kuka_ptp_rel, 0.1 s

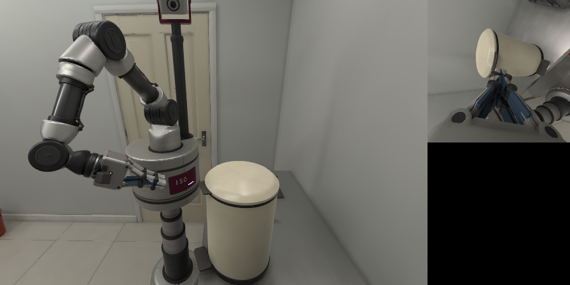R joints 62 39 109 45 83 -65, 336 -196 1307, 36 80 -47, -19 -43 -88, 0. Torso joints 351. Camera 797 -403 1614, -68 63 -37, 68 73 -1

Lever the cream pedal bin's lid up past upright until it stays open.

PTP_REL {A1 -0.25, A2 0.35, A3 0.23, A4 0.24, A5 -0.51, A6 -0.32}
GRIP(0.3)
